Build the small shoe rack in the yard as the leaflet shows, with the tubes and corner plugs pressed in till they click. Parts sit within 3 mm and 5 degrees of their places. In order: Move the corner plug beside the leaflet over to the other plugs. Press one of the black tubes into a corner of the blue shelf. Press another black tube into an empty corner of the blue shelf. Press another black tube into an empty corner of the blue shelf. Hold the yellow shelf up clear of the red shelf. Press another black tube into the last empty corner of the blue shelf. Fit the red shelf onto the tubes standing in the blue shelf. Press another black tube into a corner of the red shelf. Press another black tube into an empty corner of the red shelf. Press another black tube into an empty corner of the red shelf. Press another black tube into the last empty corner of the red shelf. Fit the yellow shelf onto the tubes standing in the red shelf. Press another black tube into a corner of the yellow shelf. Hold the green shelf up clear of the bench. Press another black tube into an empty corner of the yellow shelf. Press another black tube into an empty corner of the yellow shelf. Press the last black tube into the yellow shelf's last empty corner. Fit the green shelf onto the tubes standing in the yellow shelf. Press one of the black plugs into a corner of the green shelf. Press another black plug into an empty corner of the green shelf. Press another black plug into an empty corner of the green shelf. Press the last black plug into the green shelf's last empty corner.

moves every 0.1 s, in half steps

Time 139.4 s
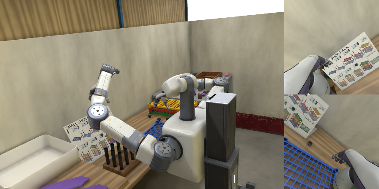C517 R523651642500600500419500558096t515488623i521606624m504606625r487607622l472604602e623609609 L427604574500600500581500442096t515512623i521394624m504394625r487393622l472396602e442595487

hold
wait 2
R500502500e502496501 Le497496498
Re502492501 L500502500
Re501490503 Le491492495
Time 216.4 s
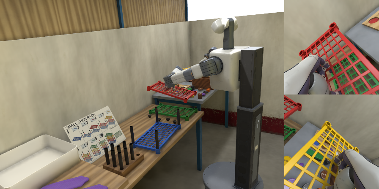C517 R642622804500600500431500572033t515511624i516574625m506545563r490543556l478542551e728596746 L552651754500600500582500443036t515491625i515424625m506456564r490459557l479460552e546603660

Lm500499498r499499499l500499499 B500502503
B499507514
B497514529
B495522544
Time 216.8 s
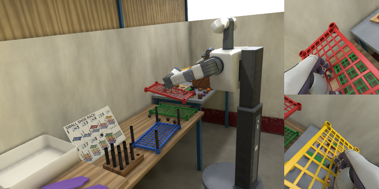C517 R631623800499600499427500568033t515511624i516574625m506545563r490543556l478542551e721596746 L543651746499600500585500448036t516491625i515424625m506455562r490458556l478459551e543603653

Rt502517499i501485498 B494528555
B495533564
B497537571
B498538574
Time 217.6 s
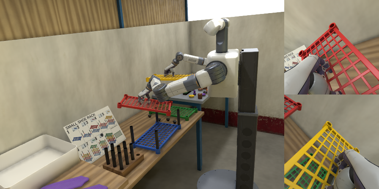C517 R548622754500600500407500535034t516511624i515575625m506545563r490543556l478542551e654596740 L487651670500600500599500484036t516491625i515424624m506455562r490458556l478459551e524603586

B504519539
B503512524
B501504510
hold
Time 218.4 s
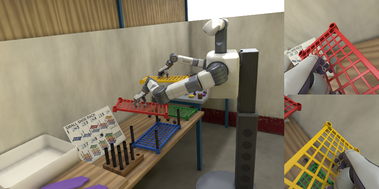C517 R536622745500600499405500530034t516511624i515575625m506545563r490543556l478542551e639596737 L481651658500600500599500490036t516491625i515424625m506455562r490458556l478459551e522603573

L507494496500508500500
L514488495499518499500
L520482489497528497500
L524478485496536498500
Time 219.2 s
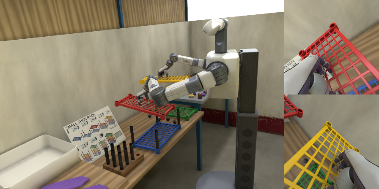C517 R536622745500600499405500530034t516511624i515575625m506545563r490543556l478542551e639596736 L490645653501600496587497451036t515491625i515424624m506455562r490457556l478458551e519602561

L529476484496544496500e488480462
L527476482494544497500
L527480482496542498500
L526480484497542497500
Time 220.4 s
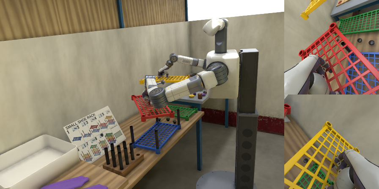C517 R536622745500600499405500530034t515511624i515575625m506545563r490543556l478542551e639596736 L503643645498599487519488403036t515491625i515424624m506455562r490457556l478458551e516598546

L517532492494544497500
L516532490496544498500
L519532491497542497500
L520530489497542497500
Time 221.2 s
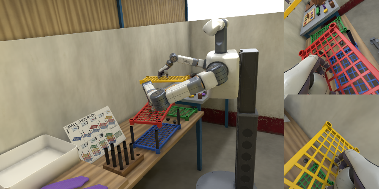C517 R536622745500600499405500530034t515511624i515575625m506545563r490543556l478542551e639596736 L511655641493599484463483409036t515491625i515424624m506455562r490457556l478458551e518602547

L522516488496532498500
L516512490499522499500
L509506495499512499500
hold
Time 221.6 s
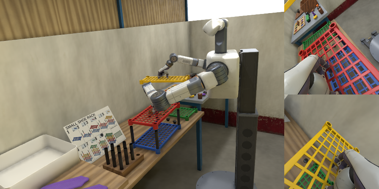C517 R536622745500600499405500530034t515511624i515575625m506545563r490543556l478542551e639596736 L513657639491598484451482415036t515491625i515424624m506455562r490457556l478458551e518604548

hold
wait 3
L501498501
hold
L501498501
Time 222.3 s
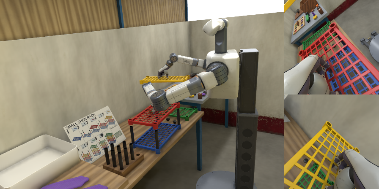C517 R536622745500600499405500530034t515511624i515575625m506545563r490543556l478542551e639596736 L513657639491598484451482415036t515491625i515424624m506455562r490457556l478458551e518604548

Lt502481498i501513499
hold
L500498500
L501504501500500503500
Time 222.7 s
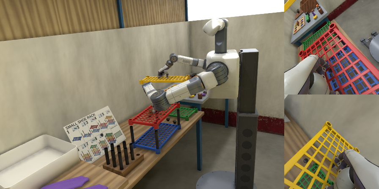C517 R536622745500600499405500530034t515511624i515575625m506545563r490543556l478542551e639596736 L513657639491598484451482415037t516490625i515423625m506455562r490457556l478458551e518604548

L501516501
L503528500500500503500
L501530499
L501528499
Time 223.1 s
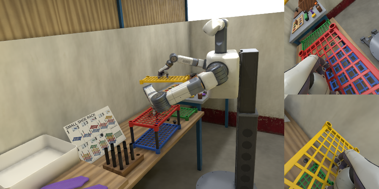C517 R536622745500600499405500530034t515511624i515575625m506545563r490543556l478542551e639596736 L513662639490598484451481415037t516490625i515423625m506455562r490457556l478458551e519606548

L500526500
L500522500
hold
hold
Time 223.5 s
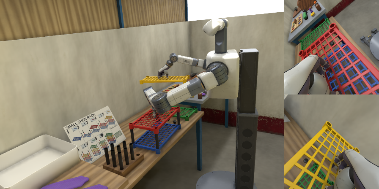C517 R536622745500600499405500530034t515511624i515575625m506545563r490543556l478542551e639596736 L513666639490598484451481415037t515490625i515423625m506455562r490457556l478458551e520608549

hold
L500502500t500486499i501511499
Lt500495500i500504500
Lt500501500i500499500
Lt500503500i500497500
Lt500504500i500495500
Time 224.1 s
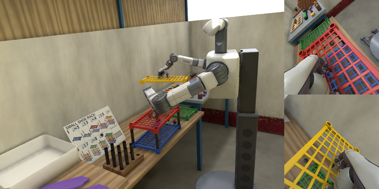C517 R536622745500600499405500530034t515511624i515575625m506545563r490543556l478542551e639596736 L513666640490598484451481415040t515493625i515421625m506455562r490457556l478458551e520608549

Lt500511500i500485500m500501505r500501504l501502503
Lt500508500m500501506r500501503l500501503
L501496499t500503500i500492500m500499507r500502507l500501504
L501478499t500498500m500500506r500501504l500501502e493484498
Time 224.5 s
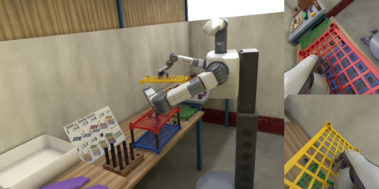C517 R536622745500600499405500530034t515511624i515575625m506545563r490543556l478542551e639596736 L513666639490598484451481415055t515501625i515407625m506456568r490459560l478459554e520608549

L500456500t500496501i501506501m500501506r500501506l501502505e489474497
L500428500t500490501i501513501m500501501r500500501l501501502e486462497
L500412500t500483501i501519500m500500497r500499498l501499499
L500418500t500501500i500498500m500500501r500500502l500500502
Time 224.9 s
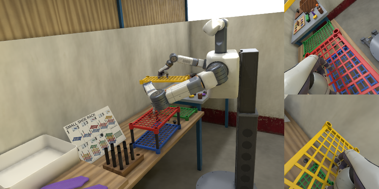C517 R536622745500600499405500530034t515511624i515575625m506545563r490543556l478542551e639596736 L513654639489598484451481415039t515491626i516420626m506456571r490459563l479460557e517601548

L500440500t500507499i499488499m500500503r500500502l500500502
L500468500r500500502l500500502
Lt500505499r500500501l500500501
hold
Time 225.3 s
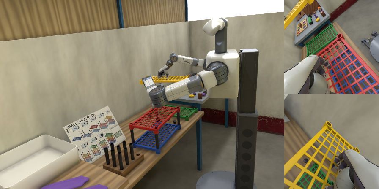C517 R537622745500600499405500530034t515511624i515575625m506545563r490543556l478542551e639596736 L513646639490598484451481415050t515497625i515409626m506456574r490459565l478460559e516598548

hold
Li501499500m500500501
Lt500503500i502496501m499499512
Lt500508500i505492501m498490532
Lt500512499i506492500m499461547l501500500
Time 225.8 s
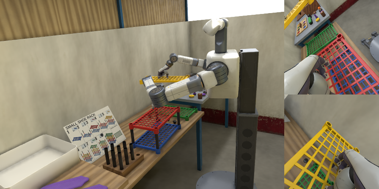C517 R536622745500600499405500530034t515511624i515575625m506545563r490543556l478542551e639596736 L513646639490598484451481415055t515500625i516405626m506457581r490460566l478461559e516598548

Lt500510498i506491498m501441537
Li504494498m502448518
hold
Lm500490499
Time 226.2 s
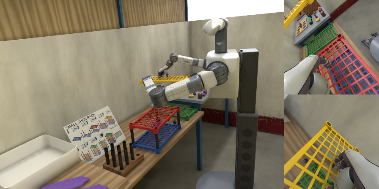C517 R536622745500600499405500530034t515511624i515575625m506545563r490543556l478542551e639596736 L513646639490598484451481415096t515512623i523397625m506396626r490460566l479461559e516598548

hold
L497498494t500488501i501505500m500507500
L484498477501494499500t500483501i501510500m500512500
L467498454503490500500t500484501m500513500
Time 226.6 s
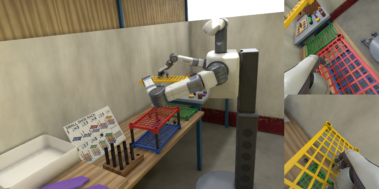C517 R537622746500600499405500530034t515511624i515575625m506545563r490543556l478542551e639596736 L512646638490598484452481414085t515502624i524404627m506400625r490460566l479461559e516598547

L449500427504484499500t500487500m500512500
L439500409506480500500t500486500i500506499m500512500
L429502399507476499500t500486500i500510500m500512500e514494404
L428502398507478499500t500488500i500511500m500512500
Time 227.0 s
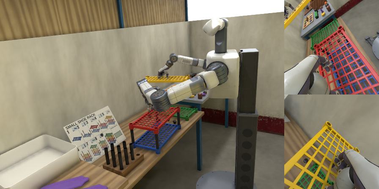C517 R536622745500600499405500530034t515511624i515575625m506545563r490543556l478542551e639596736 L501646622492599487463485408056t515485624i524413626m506416625r490460566l479461559e518598531

L426500396506478497500t500497500i500511500m500512500
L428498398506478497500t500499500i500511500m500505500
L426500396506476497500t500499500i500505500m500505500
L428500398506476500500t500498500i500505500
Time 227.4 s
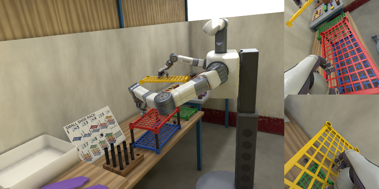C517 R536622745500600499405500530034t515511624i515575625m506545563r490543556l478542551e639596736 L487646603496599490477489403040t515480624i524426626m506426625r490460566l479461559e523597515

L428500398506476500500t500499500m500501500e523490445
L428500398504478499500t500494499i499506499m500503499r500500499l500500499e521488452
L426500396507478499500t500497500i500503500m500502500r500501500l500501500e519490459
L428500398507478499500t501491498i499505499m500505499r500500498l500500499e518492466
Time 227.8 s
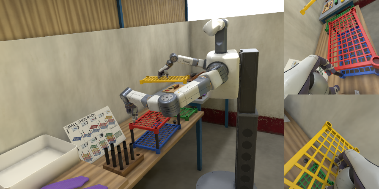C517 R537622745500600499405500530034t515511624i515575625m506545563r490543556l478542551e639596736 L473646583498600494492493401031t515476624i523431625m506429625r490460565l479461559e527596506

L428502398507476499500t500502500i500498500m500499500r500500501l500500501
L430504403504476499500
L440522414504476499500t499505501m500498501
L452538432504478499500
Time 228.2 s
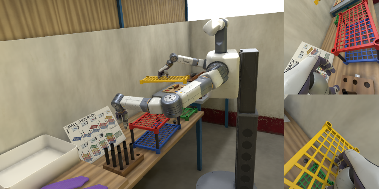C517 R537622745500600499405500530034t515511624i515575625m506545563r490543556l478542551e639596736 L460647565500600498508498400033t515477624i523429625m506429625r490460566l479461560e529595502

L471550458504482499500
L486548483503488500500
L497532494501494501500
hold
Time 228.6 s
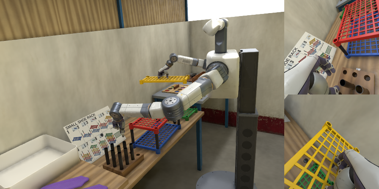C517 R536622745500600499405500530034t515511624i515575625m506545563r490543556l478542551e639596736 L456656559501600500517500402034t515478624i523429625m506429625r490460566l479461560e531599502

L500500500
hold
hold
hold
L500516500
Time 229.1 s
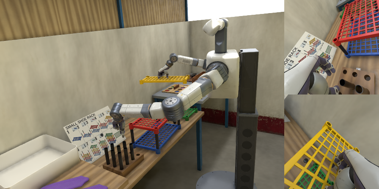C517 R536622745500600499405500530034t515511624i515575625m506545563r490543556l478542551e639596736 L456656559500600500518500402034t515478624i523429625m506429625r490460566l479461560e531599502

L500532500
L501552501
L500558500500498500500e500518511
L500560500
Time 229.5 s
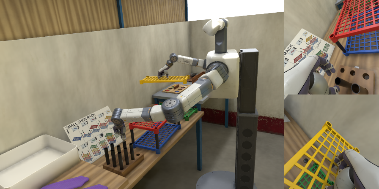C517 R536622745500600499405500530034t515511624i515575625m506545563r490543556l478542551e639596736 L456666559500600500518500402034t515478624i523429625m506429625r490460566l479461560e531602504

L501554499
L503548500
L500538500
L500524500
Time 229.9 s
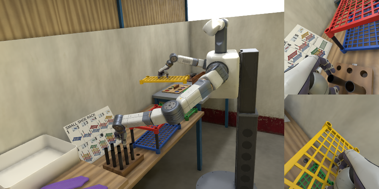C517 R536622745500600499405500530034t515511624i515575625m506545563r490543556l478542551e639596736 L456675559500600500518500402034t515478624i523429625m506429625r490460566l479461560e531606507

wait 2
L500500500
hold
L500502500t500495500i500504500m500505500
L500504500
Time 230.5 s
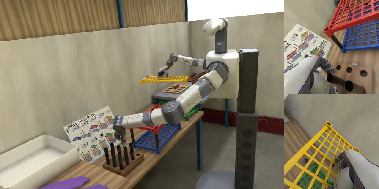C517 R536622745500600499405500530034t515511624i515575625m506545563r490543556l478542551e639596736 L456675559500600500518500402030t515476624i523431625m506431626r490460566l479461560e531607507

L500504500t500495500i500504500m500505500
Lt500496500i500504500m500505500
Lt500496500i500504500m500505500
Lt500496500i500504500m500505500
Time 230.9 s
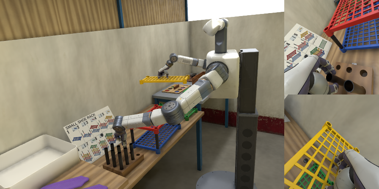C517 R536622745500600499405500530034t515511624i515575625m506545563r490543556l478542551e639596736 L456676559500600500518500402019t515471624i523436625m506438626r490460566l479461560e531607507

Lt500496500i500504500m500505500
Lt500501500i500505500m500506500
L500488500t500497499i500501500m500502499
L500464500t501488496i499504498m500504497r500500498l500500498
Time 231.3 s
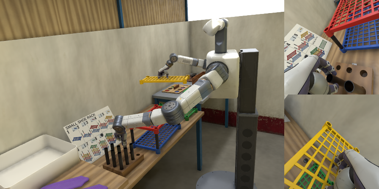C517 R536622745500600499405500530034t515511624i515575625m506545563r490543556l478542551e639596736 L456675559500600500518500402017t515471624i524438626m506441626r490460566l479461560e531607507

L501434501t502478493i499506497m500506496r500500497l501500497
L504410504t502478493i499509497m500509496
L511398517r500500497l501499497e502456470
L519392534t501481494i498510497m499510496r500500497e498452474
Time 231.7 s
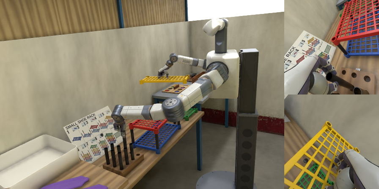C517 R537622745500600499405500530034t515511624i515575625m506545563r490543556l478542551e639596736 L457657561499600500518500402014t516467624i524438625m507440625r490460562l479460556e531601502

L527394552m499510495l500500498
L530396557501498499500r500500497l500500498
L531396562
L531394562r500499497l500499498
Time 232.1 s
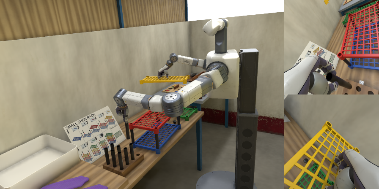C517 R536622745500600499405500530034t515511624i515575625m506545563r490543556l478542551e639596736 L463637573500600500519500402014t516468624i523438625m506440625r490460559l479460554e530593500

L532398566500498500500
L536406573e480466519
Rt499517498i502484497 L542426587m500509496r500499498l500499498e477472528
L546458600e475482535
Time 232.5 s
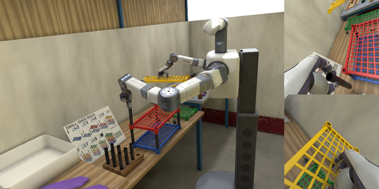C517 R537622745500600500405500530034t515511624i515575625m506545563r490543556l478542551e639596736 L470620588500600500520500402014t516468624i523438625m506440625r490459557l478459552e527587503

L548486609501498499500
L548498614r499499499
L549504616
Rt502517499i501485498 L549506616500498500500
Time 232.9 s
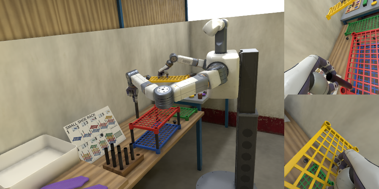C517 R536622745500600500405500530034t513511624i516574625m506545563r490543556l478542551e639597736 L480620610500600501521500402014t516468624i523438625m506440625r490458556l478458551e521587513

L551506614
L549504616
L549506616e477494583
L549508616500498500500e479492591
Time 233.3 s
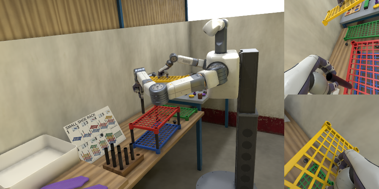C517 R536622745500600500405500530034t514511624i515575625m506545563r490543556l478542551e639596736 L489621632500600500522500402014t516468624i523438625m506440625r490458556l478458551e516588529

L550506613
L551506614
L549506616501498501500
L549506616
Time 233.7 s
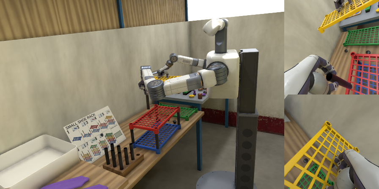C517 R536622745500600500405500530034t514511624i515575625m506545563r490543556l478542551e639596736 L498622652500600500523500403014t516468624i523438625m506440625r490458556l478458551e514587548

Rt503518498 L548506614t500481493r500499500
L550506613e514492608
L551504614500498500500e521488609
L548504612e528488608
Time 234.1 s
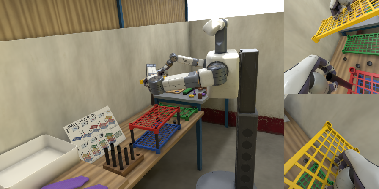C517 R536622745500600500405500530034t516511624i515575625m506545563r490543556l478542551e639596736 L508624677500600500524500403014t515467624i523438625m506440625r490457556l478458551e516586569

L543504600e532490597
L535504577e525476570
L520502547501498501500e516476543
Le507486519
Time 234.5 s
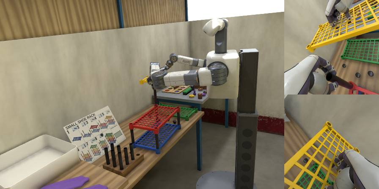C517 R537623746500600499405500530034t516511624i515575625m506545563r490543556l478542551e639597736 L514625690500600500525499403014t515467624i523438625m506440625r490457556l478458551e521582584

L501498504
Rt500517498
hold
L500502500
L497512497504500499500e495498489
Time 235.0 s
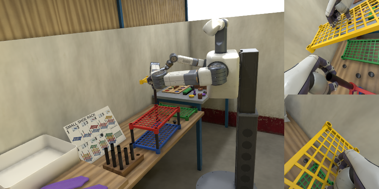C517 R536622745500600499405500530034t516511624i515575625m506545563r490543556l478542551e639596736 L514624691500600500525500403014t515467624i523438625m506440625r490457556l478458551e522582585

L496524496507500499500e492498483
L494528494e493500484
L500524497e497502494
L500524500
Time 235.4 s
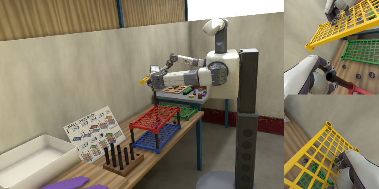C517 R536622745500600500405500530034t516511624i515575625m506545563r490543556l478542551e639596736 L514629690500600503525503403014t515467624i523438625m506440625r490457556l478458551e521582583

L501524501
L500516500
hold
hold
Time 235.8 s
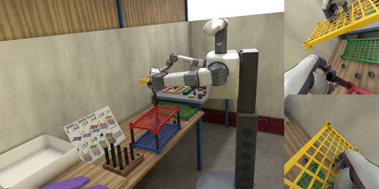C517 R536622745500600499405500530034t516511624i515575625m506545563r490543556l478542551e639597736 L514632691500600503525503403014t515467624i523438625m506440625r490457556l478458551e521584583

hold
hold
L500512500504500502500t500491497i499505498m500505498
L501528499511500503500t500501500i500501500m500501500
L503556497517500506500t500502500i500498500m500498500
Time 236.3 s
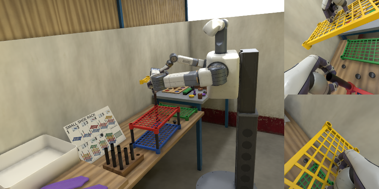C517 R537622745500600499405500530034t516511624i515575625m506545563r490543556l478542551e639597736 L514634691500600505525505403015t515468624i523438625m506440625r490457556l478458551e521585581

L503580494521500508500t500503500i500496500m500496500
L503586497m500496500
L501572499
L501554499497500500500m500497500r500501502l500501501
